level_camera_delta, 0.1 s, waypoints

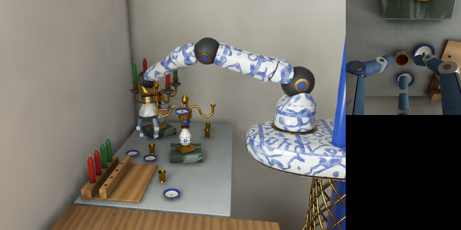R -108 512 1304, 6 99 -13, -52 -8 -85, 42, tips 0 -29 147, 25 15 147, -25 15 146. Base. Camera 1395, -1 30 95, 100 3 0

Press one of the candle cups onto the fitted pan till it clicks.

R500550497500500500499t500500500i500500500m500500501 B500500500
